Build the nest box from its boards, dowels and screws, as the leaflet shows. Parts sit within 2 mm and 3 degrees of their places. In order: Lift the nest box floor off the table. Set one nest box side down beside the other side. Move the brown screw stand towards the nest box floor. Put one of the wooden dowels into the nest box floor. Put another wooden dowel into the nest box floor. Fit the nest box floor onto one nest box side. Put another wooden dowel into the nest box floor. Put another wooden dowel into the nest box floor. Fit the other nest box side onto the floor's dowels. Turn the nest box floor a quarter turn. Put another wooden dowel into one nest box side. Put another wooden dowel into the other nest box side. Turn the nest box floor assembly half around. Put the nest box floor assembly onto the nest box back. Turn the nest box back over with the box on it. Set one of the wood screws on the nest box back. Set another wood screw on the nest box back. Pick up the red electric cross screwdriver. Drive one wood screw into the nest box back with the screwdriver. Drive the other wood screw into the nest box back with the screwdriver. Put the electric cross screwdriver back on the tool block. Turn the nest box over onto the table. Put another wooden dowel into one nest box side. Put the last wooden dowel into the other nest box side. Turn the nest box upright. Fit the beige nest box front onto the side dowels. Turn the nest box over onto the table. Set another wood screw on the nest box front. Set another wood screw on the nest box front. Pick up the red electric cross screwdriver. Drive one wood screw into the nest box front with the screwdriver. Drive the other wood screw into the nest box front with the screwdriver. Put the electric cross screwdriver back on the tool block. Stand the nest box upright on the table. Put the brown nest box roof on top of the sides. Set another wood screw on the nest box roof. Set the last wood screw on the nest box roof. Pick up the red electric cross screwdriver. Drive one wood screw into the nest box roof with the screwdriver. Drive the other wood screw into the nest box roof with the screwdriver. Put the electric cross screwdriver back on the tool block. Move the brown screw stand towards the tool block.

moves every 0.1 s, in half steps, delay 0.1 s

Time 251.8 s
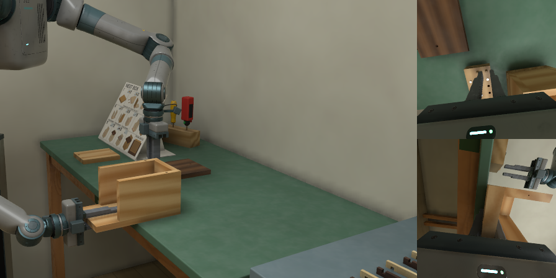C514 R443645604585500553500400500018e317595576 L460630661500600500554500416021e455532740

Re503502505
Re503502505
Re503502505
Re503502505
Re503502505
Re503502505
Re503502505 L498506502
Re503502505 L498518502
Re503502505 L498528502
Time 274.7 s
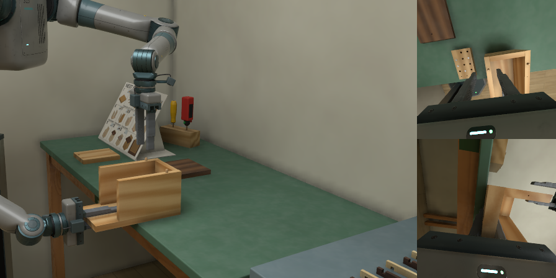C514 R443643603585502552501400501018e314593574 L456601635500600500553500415075e462516718

R532416458464498467500e507494476 L467448556500500500538
R546418441447500456500e521500477 L452444588
R554418429435500449500e532502477 L440450616
R557416426431502446500e538504479 L427460635
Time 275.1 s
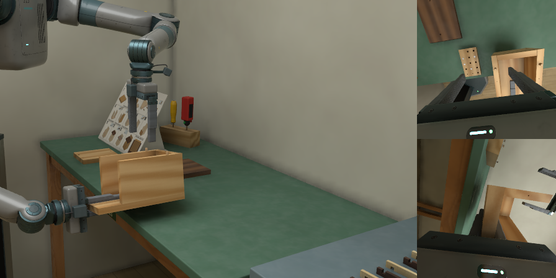C514 R448631596585501553486404524018e316592568 L451593644500600500553500415128e462511729

R557414426429502446500e540504479 L421474644
R554412429429502446500e541504481 L420488649
R550410431429502446500e543504480 L429504651
R547408436431502446500e543502482 L444524654
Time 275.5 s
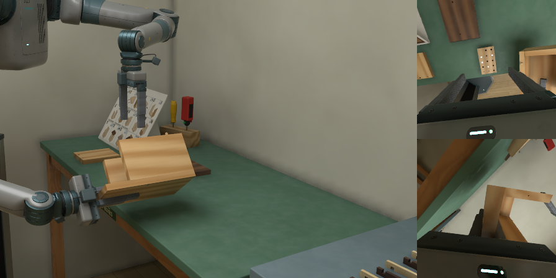C514 R458618584584500554462430560018e321592563 L439589667501600500553499415128e458509751

R546406441431502446500e543502482 L462544652
R543404445431502446500e544502484 L480564650
R539404453431502446500e542502485 L490578648
R534402458431502446500e540500485 L491584645
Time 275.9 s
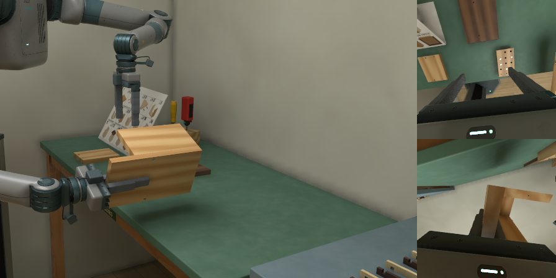C514 R465604574584499554448475581018e327591557 L434596691500600500553500415128e446512775

R531404462431502446500e540500487 L483584643
R528406467431502446500e538500487 L472582643
R525410472431502448500e539502489 L460580642
R520412479431500448500e538502494 L449576640
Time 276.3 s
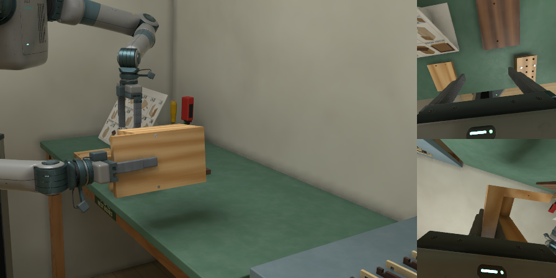C514 R470590568584499555448526581018e332590553 L431610714500600500553500415128e428515796

R515416484431500448500e536502496 L436570637
R512422489429500446500e534502499 L423564632
R510428492431502446500e531504503 L407560627
R507438496429502448500e528506506 L395556619500502500500
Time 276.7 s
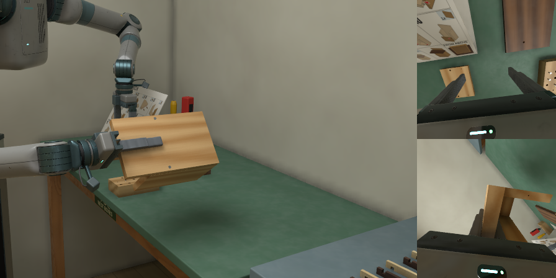C514 R473578565583500555461570560018e336589551 L421622735500600500553500415128e408515811

R506446501431500448500e528508508 L384550604
R505456503431500448500e525508513 L374542579
R503470503436500451500e522510518 L377534548
R501484504445500457500e517512523 L402530518e457516511
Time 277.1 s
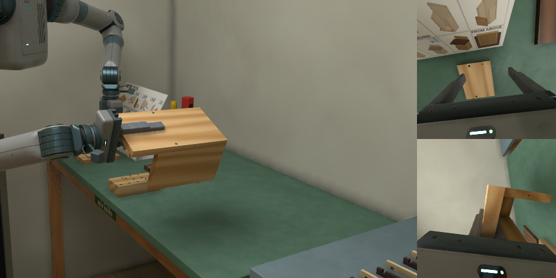C514 R475571566583500556484596524018e339589551 L403630751500600500553500415128e390513819

R501496504458500466500e515512521 L433526501e480524502
Re512510518 L464516494
Re509508514
Re507506511
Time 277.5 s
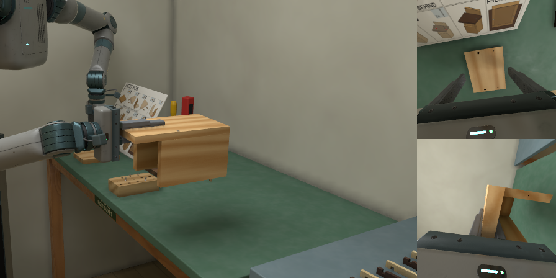C514 R475571566583501556499600500018e340590552 L392634752500600500553500415128e387516820

Re507504511
Re507504511
Re507504511
Re506506509
Re506506509
Re506504509
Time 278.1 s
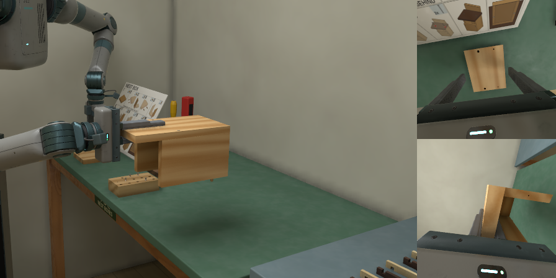C514 R475571566583501556499600500018e340590552 L392634752500600500553500415128e387516820

Re507504511 L498502500497500497500
Re507504511 L495516503490500492500
Re507506511 L491530504483498487500
Re507506511 L489540507481498488500
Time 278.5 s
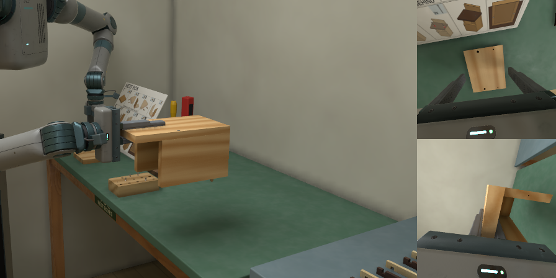C514 R475571566583501556499600500018e340590552 L392636752502600497553497415128e385515820

Re506506509 L491542504485500489500
Re506504509 L496540501490500494500
Re506504509 L499534494
Re507504511 L504524491502500502500
